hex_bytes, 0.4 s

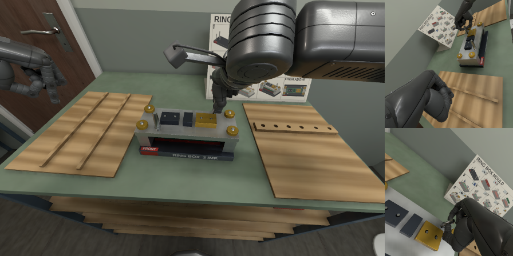R 70 230 303, 1 100 9, 6 -9 99, 1, tips 18 34 106, 18 56 108, 7 45 63, -10 43 56, -22 41 51. L -307 185 260, 0 100 0, -75 0 -66, 0, tips 21 -44 80, 17 -47 124, 6 -43 75, -10 -41 67, -23 -38 60. Base. Head -4 30. Camera 338, 2 72 69, 100 -2 0

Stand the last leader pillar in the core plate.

7FE80681D800800800FFF800800800800800800800800800800800800800800800800800800800800800FFF800800800800800800800800800800800800800800800800800800800800
